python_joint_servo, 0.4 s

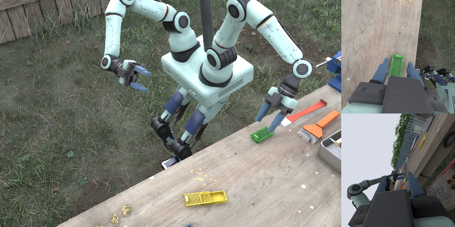R joints -11 41 15 100 83 65 -82, 324 196 128, -16 98 14, 45 20 -87, 52. L joints 90 -2 -4 106 50 69 -118, 57 572 68, 57 1 -82, 1 -100 0, 52. Torso joints 253. Camera 838 1157 967, -40 -61 -68, -83 55 -1
right.servo_j([-0.189, 0.712, 0.264, 1.741, 1.454, 1.131, -1.425])
right.gripper.move(0.052)
left.servo_j([1.579, -0.041, -0.078, 1.859, 0.869, 1.212, -2.068])
left.gripper.move(0.052)
torso.move(0.253)

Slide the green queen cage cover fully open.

left.servo_j([1.581, -0.036, -0.082, 1.863, 0.870, 1.211, -2.080])
